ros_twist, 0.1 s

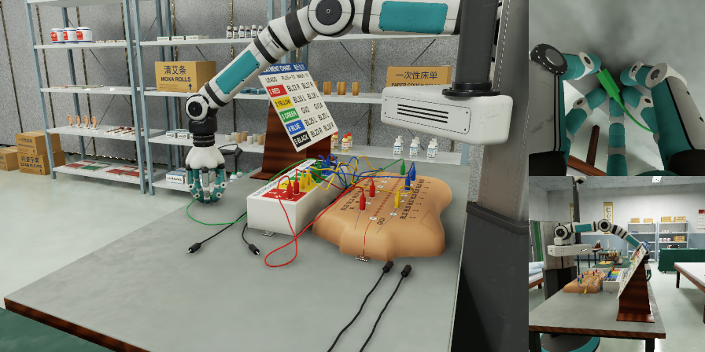R 488 548 16, 1 -1 -100, -67 74 -2, 30, tips 0 -40 146, 19 -7 147, 8 11 147, -8 11 146, -20 -7 146. Base. Camera -649 753 395, 91 -30 -27, -32 -95 -1

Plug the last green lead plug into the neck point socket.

twist: {linear: {x: 0.000, y: 0.000, z: 0.000}, angular: {x: 0.00, y: 0.00, z: 0.00}}
gripper: {position: 0.030}
thumb: {thumb_x: 0.000, thumb_y: 0.011, thumb_z: -0.001}
index: {index_x: 0.000, index_y: 0.000, index_z: 0.000}
middle: {middle_x: 0.000, middle_y: 0.000, middle_z: 0.000}
ring: {ring_x: 0.000, ring_y: 0.000, ring_z: 0.000}
little: {little_x: 0.000, little_y: 0.000, little_z: 0.000}
cmd_vel: {linear: {x: 0.000, y: 0.000}, angular: {z: 0.00}}
